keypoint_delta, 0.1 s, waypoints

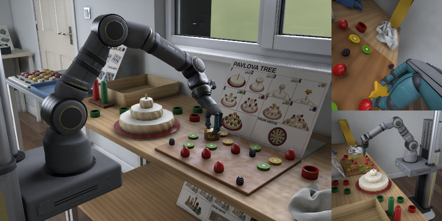R 150 407 992, 0 100 0, 47 0 -88, 21, tips 12 15 105, 17 48 106, 2 49 106. Base. Camera 515, 0 32 95, 100 1 0

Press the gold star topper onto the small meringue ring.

R461484555504499487492500514t502525493i500484493m502490495 B500500500
